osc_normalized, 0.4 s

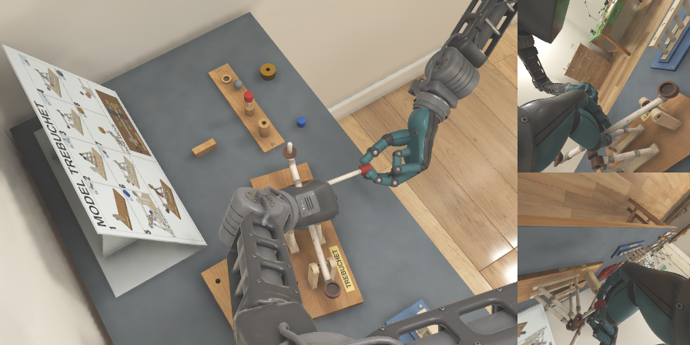R 326 1 141, 72 69 1, -59 63 -50, 10, tips 15 33 124, 24 60 125, 6 57 125, -10 43 56. L 398 123 149, 21 -32 -92, 77 63 -4, 6, tips 15 -35 124, 23 -56 126, 6 -56 125, -10 -43 56. Base. Camera 288 535 1108, 20 -42 -89, -93 -36 -4

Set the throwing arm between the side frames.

[0.011, 0.006, -0.006, 0.002, -0.002, 0.030, 1.00, 0.000, 0.000, 0.000, 0.000, 0.000, 0.000, 0.000, 0.000, 0.000, 0.000, 0.000, 0.000, 0.001, -0.001, -0.044, 0.000, 0.000, 0.000, 1.00, 0.000, 0.000, 0.000, 0.000, 0.000, 0.000, 0.000, 0.000, 0.000, 0.000, 0.000, 0.000, 0.000, 0.000, 0.000]
